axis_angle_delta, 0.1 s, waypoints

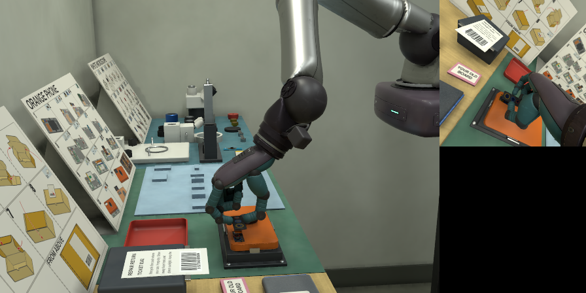R 523 344 57, 0 0 -100, 100 2 0, 8, tips 18 30 107, 18 61 108, 7 43 69, -10 41 62, -22 40 56. Base. Camera 589 1148 406, -5 -97 -25, -100 6 -2

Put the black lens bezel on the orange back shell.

position: 0.0 0.0 -1.6; rotation: -0.02 -0.54 -0.84 2.2; gripper: 0.5; thumb: 0.0 0.1 -0.1; index: 0.0 -0.3 -0.1; middle: 0.0 0.0 0.1; ring: 0.0 0.0 0.0; little: 0.0 0.0 0.0
base: 0.0 0.1 0.0
